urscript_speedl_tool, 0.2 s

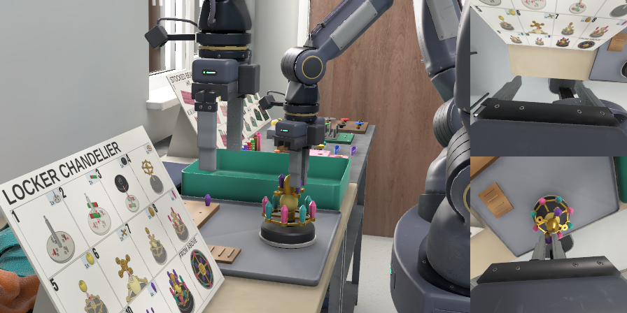R 131 324 1228, 0 100 0, 61 0 79, 12. L -13 180 824, 0 100 0, 27 0 96, 110. Base. Camera 461, 0 22 98, 100 -2 0

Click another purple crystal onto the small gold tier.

speedl(in_tool([-0.001, 0.000, 0.017, 0.00, 0.00, 0.00]), a=5) # right
rq_move(255) # right
speedl(in_tool([0.000, 0.000, 0.000, 0.00, 0.00, 0.00]), a=5) # left
rq_move(0) # left
set_base([0.000, 0.000, 0.00])
